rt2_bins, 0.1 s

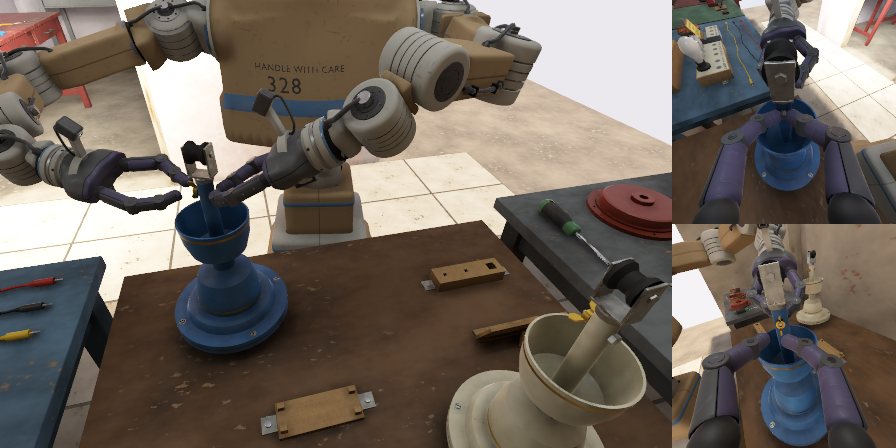R 436 -198 976, 21 97 -14, 95 -24 -21, 13, tips 0 -25 146, 0 4 145. L 448 -127 986, -17 -86 -49, -98 19 -1, 3, tips 0 10 145, 0 -10 146. Base. Camera 889 9 1263, -79 3 -61, 4 100 1

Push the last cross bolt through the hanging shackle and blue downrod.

0 129 128 131 118 85 134 230 128 128 128 128 128 128 128 128 128 128 128 128 255 128 130 130 128 124 131 128 128 128
